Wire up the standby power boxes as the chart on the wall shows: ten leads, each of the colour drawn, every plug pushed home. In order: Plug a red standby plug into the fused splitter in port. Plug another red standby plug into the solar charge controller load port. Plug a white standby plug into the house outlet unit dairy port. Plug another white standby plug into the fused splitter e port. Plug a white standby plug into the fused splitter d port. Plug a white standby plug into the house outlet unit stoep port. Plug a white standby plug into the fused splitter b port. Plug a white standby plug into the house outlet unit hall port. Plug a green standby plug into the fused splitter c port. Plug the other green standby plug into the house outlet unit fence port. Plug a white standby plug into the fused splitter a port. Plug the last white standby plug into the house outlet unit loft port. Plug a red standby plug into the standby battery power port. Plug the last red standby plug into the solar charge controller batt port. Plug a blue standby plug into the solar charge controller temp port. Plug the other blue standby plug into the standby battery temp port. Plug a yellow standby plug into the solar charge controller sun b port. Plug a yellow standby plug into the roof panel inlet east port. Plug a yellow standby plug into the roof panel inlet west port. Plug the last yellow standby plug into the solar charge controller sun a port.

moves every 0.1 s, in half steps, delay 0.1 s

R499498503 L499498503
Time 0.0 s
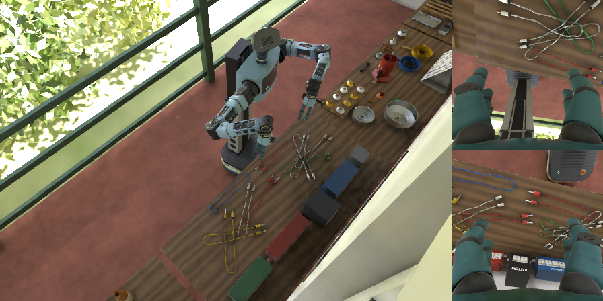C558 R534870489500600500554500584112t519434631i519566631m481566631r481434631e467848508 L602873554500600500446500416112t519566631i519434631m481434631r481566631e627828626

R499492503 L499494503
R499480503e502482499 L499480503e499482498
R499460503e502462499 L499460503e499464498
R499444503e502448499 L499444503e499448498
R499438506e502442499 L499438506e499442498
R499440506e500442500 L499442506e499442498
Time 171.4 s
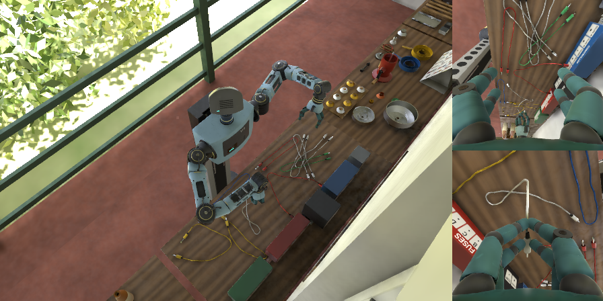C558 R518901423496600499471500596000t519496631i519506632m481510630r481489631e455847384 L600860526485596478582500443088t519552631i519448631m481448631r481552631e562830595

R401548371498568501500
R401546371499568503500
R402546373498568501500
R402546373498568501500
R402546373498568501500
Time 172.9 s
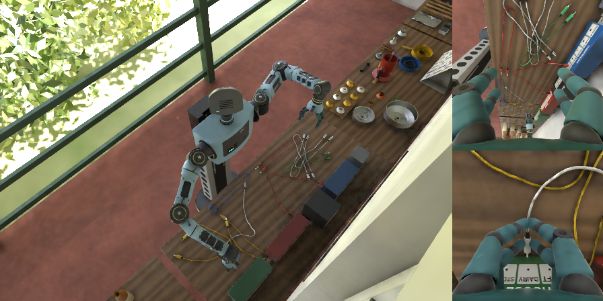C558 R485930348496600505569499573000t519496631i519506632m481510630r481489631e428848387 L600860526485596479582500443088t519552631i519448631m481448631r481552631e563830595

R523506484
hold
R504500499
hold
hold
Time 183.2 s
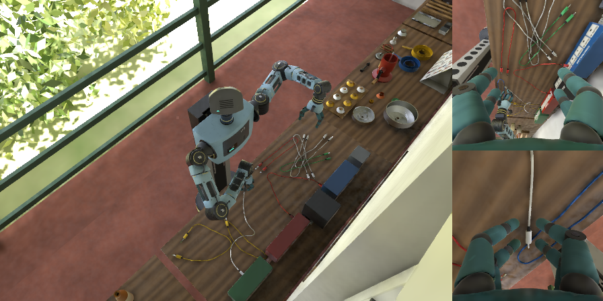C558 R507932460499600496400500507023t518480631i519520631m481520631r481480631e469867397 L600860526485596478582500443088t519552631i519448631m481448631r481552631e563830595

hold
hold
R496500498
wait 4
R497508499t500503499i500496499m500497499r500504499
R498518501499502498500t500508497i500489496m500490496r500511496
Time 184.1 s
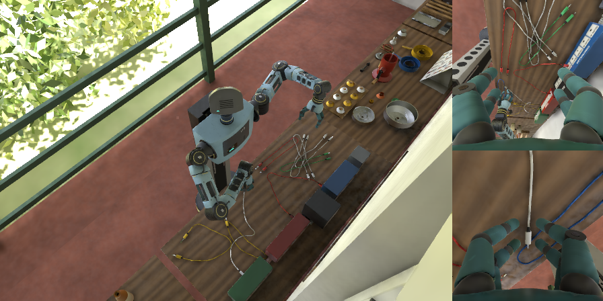C558 R506932460499600496400500507023t518480631i519520631m481520631r481480631e468867397 L600860526485596478582500443088t519552631i519448631m481448631r481552631e563830595

R498528501t500503499i500496499m500496499r500504499
R498534501499504498500t500507498i500490497m500490497r500510497
R497534499t500499501i500500501m500501501r500500501
R499530498t500497501i500505502m500504502r500495502
R499522498t500495502
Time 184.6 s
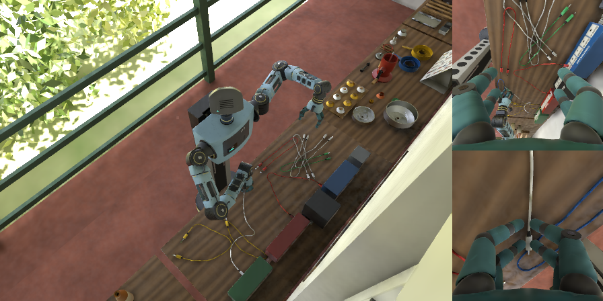C558 R507937460500600495400500508006t518488629i519510629m481511628r481490629e468869398 L600860526485596478582500443088t519552631i519448631m481448631r481552631e563830595

R497514499m500504502
hold
R498504501
hold
hold
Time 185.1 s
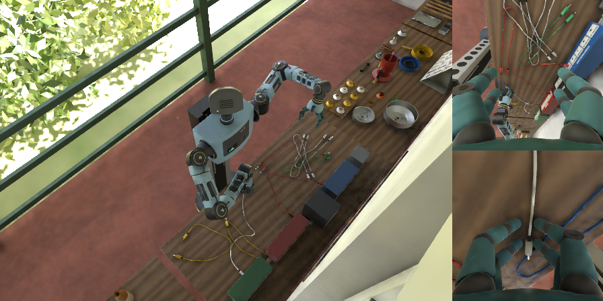C558 R507940460500600495400500509018t518483631i519517631m481516631r481484631e468870398 L600860526485596478582500443088t519552631i519448631m481448631r481552631e563830595

hold
Rt500505500i500495500m500496500r500504500
R498500501
Rt500506500i500495500m500496500r500504500
Rt500505500i500495500m500496500r500504500
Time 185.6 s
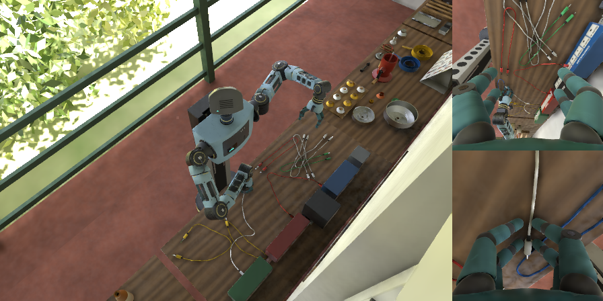C558 R507940460500600495400500509010t518487631i519513631m481514631r481486631e468870398 L600860526485596478582500443088t519552631i519448631m481448631r481552631e563830595

Rt500505500i500495500m500496500r500504500
Rt500506500i500495500m500501500r500499500
Rt500506500i500495500m500501500r500499500
Rt500506500i500494500
Rt500507499i500493499
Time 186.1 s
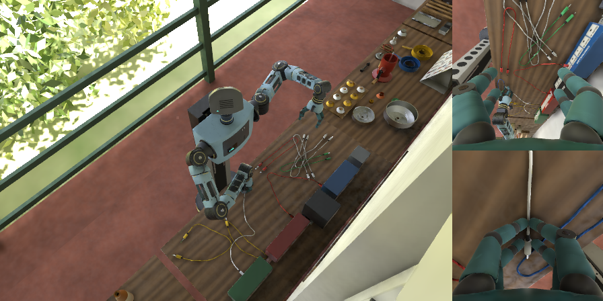C558 R507940460500600495400500509000t518494632i519509632m481513631r481487631e468870398 L600860526485596478582500443088t519552631i519448631m481448631r481552631e563830595

Ri500492499
Rt500508496i500489495m500493498r500507498
Rt500515492i500479489m500482493r500518493
Rt500521487i500470481m500474486r500526486
Rt500522487i500469480m500474485r500526485
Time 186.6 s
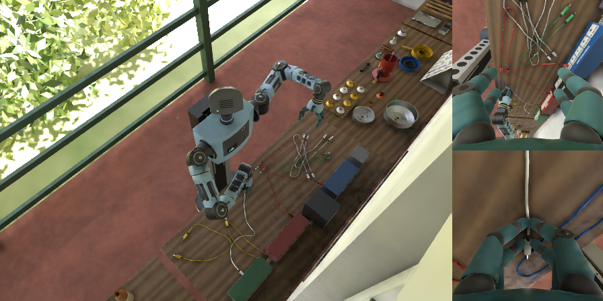C558 R507940460500600495400500509000t518495633i519508633m481511631r481489631e468870398 L600860526485596478582500443088t519552631i519448631m481448631r481552631e563830595

hold
Ri500470481
hold
hold
Rm500475486
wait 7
R497500492
R496500483
R495500475
R494498470
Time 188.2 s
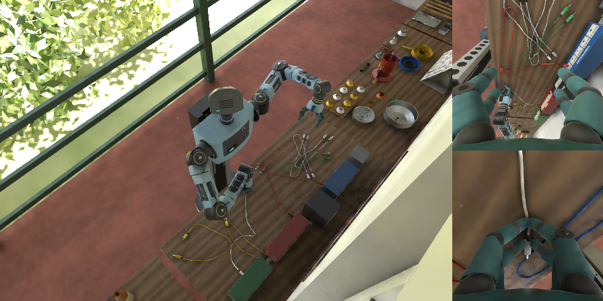C558 R507940459500600495400500509000t518495632i519508632m481511630r481490630e467870398 L600860526485596478582500443088t519552631i519448631m481448631r481552631e563830595

R495498467
R495498472
R497498481
hold
hold
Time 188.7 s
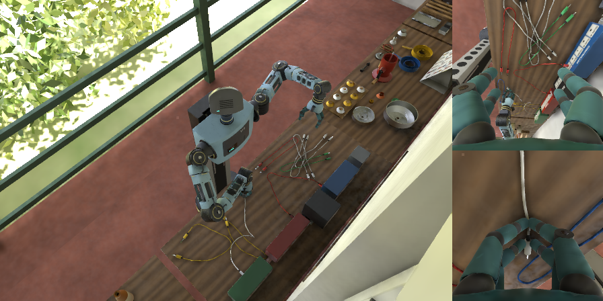C558 R506940453500600495400500509000t518495632i519508632m481511630r481490630e464867395 L600860526485596478582500443088t519552631i519448631m481448631r481552631e563830595

hold
R497486499
R499468498500502500500
R508442497500504500500
R520422491498510501500
R539414472498534501500
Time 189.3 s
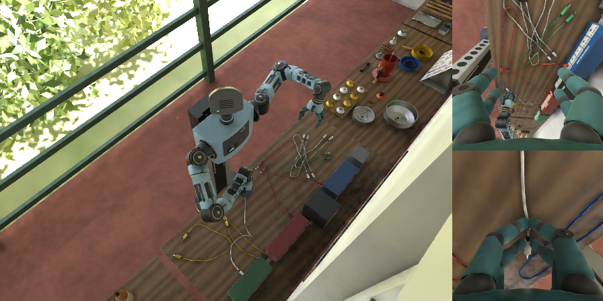C558 R506935453500600495400500510000t518495632i519508632m481511630r481490630e464865394 L600860526485596478582500443088t519552631i519448631m481448631r481552631e563830595

R555420449500560500500
R554444425500586500500
R545466409500600500500
R535484402500606500500
R528492399500608500500
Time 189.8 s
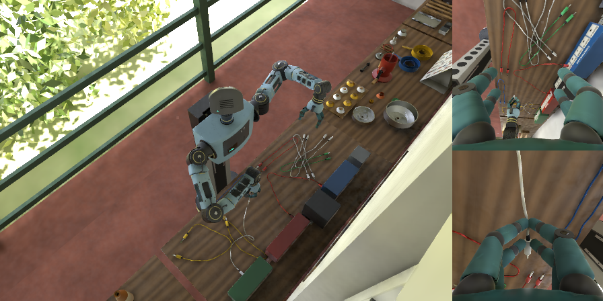C558 R515922444498600495410500543000t518495632i519507632m481511630r481490630e463860391 L600860526485596478582500443088t519552631i519448631m481448631r481552631e563830595

R523496398500608500500
R518500398499608498500
R513502397499608498500
R505504396499608498500
R493506396499608498500
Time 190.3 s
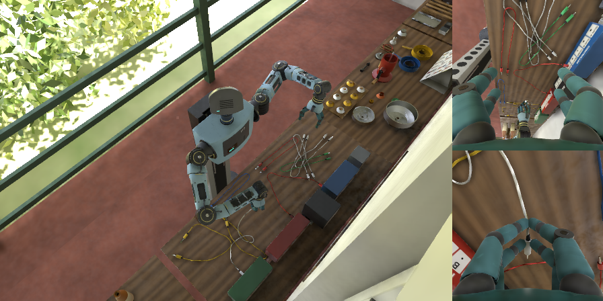C558 R521921422495600499471500596000t518495632i519507632m481511630r481490630e455860389 L600860526485596478582500443088t519552631i519448631m481448631r481552631e563830595

R483508396500608500500
R477512390499606498500
R474516385500602500500
R484526383499582498500
R497534384497558499500
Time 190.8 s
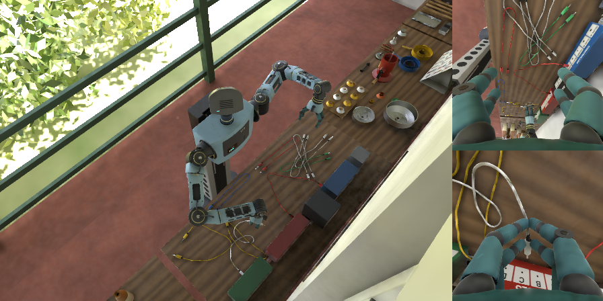C558 R519923400496600503545499589000t518496632i519507632m481511630r481490630e446859388 L600860526485596478582500443088t519552631i519448631m481448631r481552631e563830595

R514538402497534499500
R524538424
R527532451
R522522468
R513512484
